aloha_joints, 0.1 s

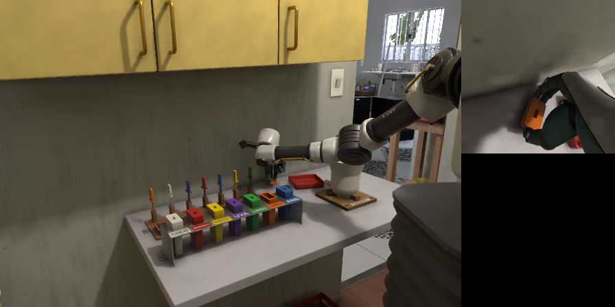R joints 22 46 49 4 -77 89, 337 -736 26, 0 -2 -100, -33 -94 2, 47, tips 15 16 124, 24 78 125, 7 78 125, -10 41 63, -21 39 57. Torso joints 386. Base. Camera 465 527 517, 2 -96 -28, -100 -1 -3
[0.380, 0.802, 0.857, 0.069, -1.342, 1.554, 0.49, 0.015, 0.016, 0.124, 0.024, 0.078, 0.125, 0.007, 0.078, 0.125, -0.010, 0.041, 0.063, -0.021, 0.039, 0.057, 0.386, 0.000, 0.000, 0.000]

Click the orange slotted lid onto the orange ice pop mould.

[0.234, 0.860, 1.139, 0.165, -1.491, 1.600, 0.33, 0.018, 0.053, 0.113, 0.021, 0.058, 0.121, 0.005, 0.059, 0.119, -0.010, 0.041, 0.061, -0.020, 0.039, 0.056, 0.386, 0.000, 0.000, 0.000]
